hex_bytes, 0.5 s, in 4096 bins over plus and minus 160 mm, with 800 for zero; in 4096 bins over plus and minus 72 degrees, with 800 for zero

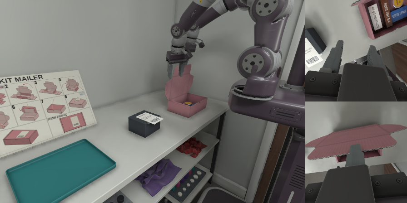R 212 124 1103, -14 98 12, 66 0 76, 0. L 124 161 878, 3 96 28, 95 -11 28, 52. Base. Camera 423, 1 34 94, 100 -4 0

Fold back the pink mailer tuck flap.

5E27FF91D7FF7F9801FFF7FF8037FF8008008007317FF8017FF
